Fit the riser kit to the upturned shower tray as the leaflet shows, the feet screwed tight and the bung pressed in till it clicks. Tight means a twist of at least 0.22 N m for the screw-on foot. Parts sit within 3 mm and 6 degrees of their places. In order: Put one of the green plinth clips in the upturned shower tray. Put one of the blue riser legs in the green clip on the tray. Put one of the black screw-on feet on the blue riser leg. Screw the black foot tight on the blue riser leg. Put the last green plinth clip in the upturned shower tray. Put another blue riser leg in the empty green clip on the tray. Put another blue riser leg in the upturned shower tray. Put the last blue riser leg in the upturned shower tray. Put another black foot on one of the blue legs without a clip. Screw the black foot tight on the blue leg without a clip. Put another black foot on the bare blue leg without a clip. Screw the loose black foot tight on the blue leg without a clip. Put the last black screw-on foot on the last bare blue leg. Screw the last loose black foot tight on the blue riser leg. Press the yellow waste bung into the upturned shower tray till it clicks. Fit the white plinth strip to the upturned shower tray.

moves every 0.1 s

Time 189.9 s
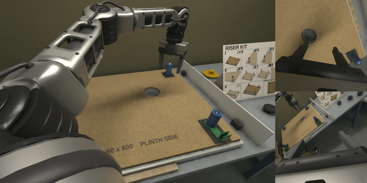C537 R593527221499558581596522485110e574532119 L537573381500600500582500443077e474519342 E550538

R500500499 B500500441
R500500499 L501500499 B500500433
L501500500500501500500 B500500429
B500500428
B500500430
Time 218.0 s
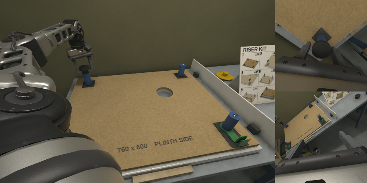C537 R592527221499558581596522485110e572532118 L428587402500600500430500428063e424534330 E550538

L500500500500446500500
L500500500500446500500
L500500500500447500500
L500500500500447500500
L500500500500446499500
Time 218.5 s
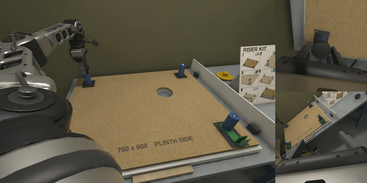C537 R592527221499558581596522485110e572532118 L428587402500600500524500403063e424534330 E550538

L500500500500446499500
L500499500500447500500
L500500500500447500500
L500500500500447500500
L499500500500446500500
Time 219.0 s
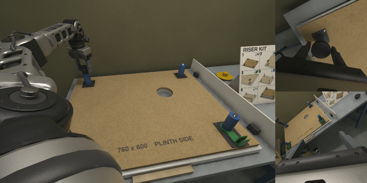C537 R592527221499558581596522485110e572532118 L427586402500600500591500459063e424534330 E550538

L500500500500446500500
L500500500500447500500
L500500500500447500500
L500500500500446500500
L500500500500446500500
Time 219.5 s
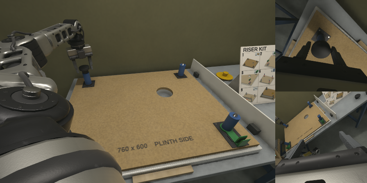C537 R592527221499558581596522485110e572532118 L427586402500600500577500564063e424534330 E550538

L500500500500447500500
L500500500500447500500
L500500500500447500500
L500500500500447500500
L500500500500446500500
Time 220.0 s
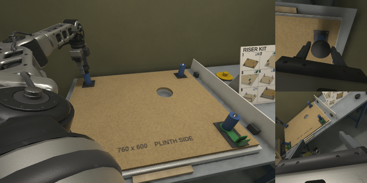C537 R592527221499558581596522485110e572532118 L427586402499600500488500599063e424535330 E550538

L500500500500446500500
L500500500500447500500
L500500499500447500500
L500500499500457500500
L500500500500477500500
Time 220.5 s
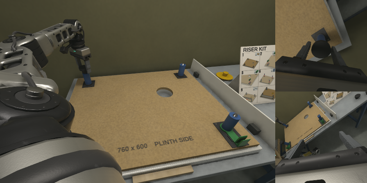C537 R592527221499558581596522485110e572532118 L427586402499600500415500553063e424535330 E550538

hold
hold
hold
hold
L500500500500500500484
hold
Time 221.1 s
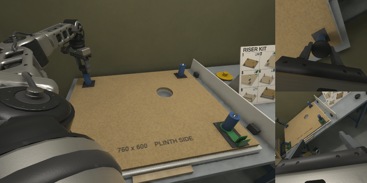C537 R592527221499558581596522485110e572532118 L427586402499600499414500551053e424535330 E550538

hold
hold
L500500500500503500494
L500500500500521500500
L500500500500541499500
L500500500500551499500
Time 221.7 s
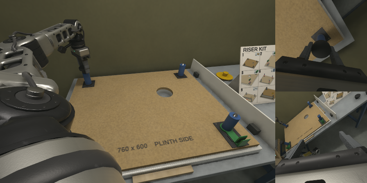C537 R592527221499558581596522485110e572532118 L427587402499600500434500575052e424535330 E550538

L500500500500553500500
L500500500499553500500
L500500500499554500500
L500500500499554500500
L500500500499554500500
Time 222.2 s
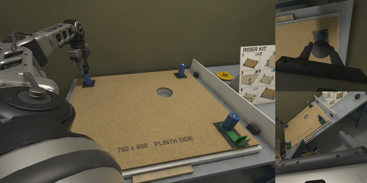C537 R592527221499558581596522485110e572532118 L427587402499600500528500596052e424535330 E550538

L500500500499554500500
L500500500499553500500
L500500500499553500500
L500500500499554501500
L500500500499554501500
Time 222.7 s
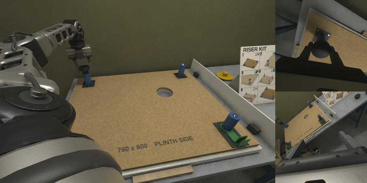C537 R592527221499558581596522485110e572532118 L427587402500600499596500527052e424535330 E550538

L500500500499553501500
L500500501500553501500
L500500501500554500500
L500500501500554500500
L501500501500554500500
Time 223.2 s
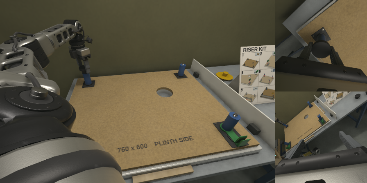C537 R592527221499558581596522485110e572532118 L427587402499600499574500433052e424535330 E550538

L501500501500554500500
L501500500500554500500
L501500500500553500500
L501500500500553500500
L501500500499554499500
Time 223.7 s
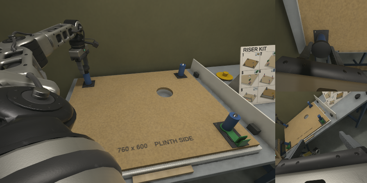C537 R592527221499558581596522485110e572532118 L427587402499600500493500400052e424535330 E550538

L501500500499554499500
L501500500500554500500
L501500500500554500500
L501500500499553500500
L501500500499551500500
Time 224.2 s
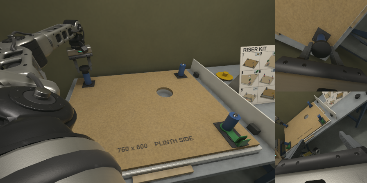C537 R592527221499558581596522485110e572532118 L427587402499600500407499462052e424535330 E550538

L501500500499534500500
hold
L500500500500502500500
hold
hold
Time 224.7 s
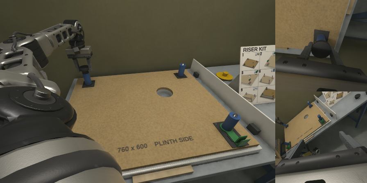C537 R592527221499558581596522485110e572532118 L427587402500600500400500492052e424535330 E550538

L501500500500500500514
L501500500500500500511
L500500500500497500500
L499500500500479500500
L499500500500459501500
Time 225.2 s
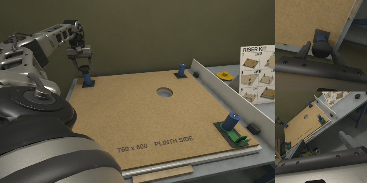C537 R592527221499558581596522485110e572532118 L427587402500600500404499470063e424535330 E550538

L500500500500449501500
L500500500500447500500
L500500500500446500500
L500500500500446500500
L500500500500447500500
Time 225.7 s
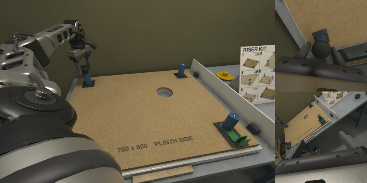C537 R592527221499558581596522485110e572532118 L427587402499600499474499404063e425535330 E550538

L500500500500447500500
L500500500501447500500
L500500500501447500500
L500500499500446500500
L500500500500446500500
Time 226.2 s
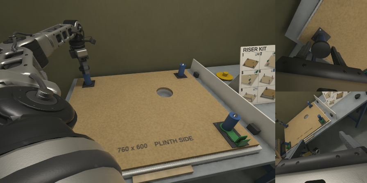C537 R592527221499558581596522485110e572532118 L428587402500600499560500420063e424535330 E550538

L500500500500447500500
L500500500500447500500
L500500500500447500500
L500500500500446500500
L500500500500446500500
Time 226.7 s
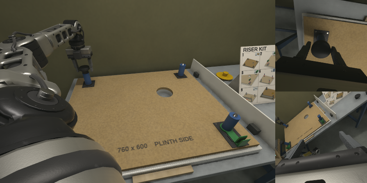C537 R592527221499558581596522485110e572532118 L427587402500600500600500508063e424535330 E550538

L500500500500447500500
L500499501500447500500
L500499501500447500500
L500500500500446500500
L500501499500446500500
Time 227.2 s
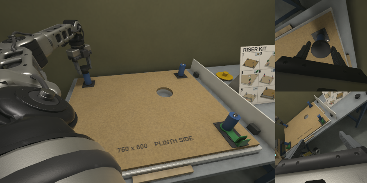C537 R592527221499558581596522485110e572532118 L427587402500600500547500588063e424535330 E550538

L500500500500447500500
L500500500500447500500
L500500500500447500500
L499500500499447500500
L500500500499446500500
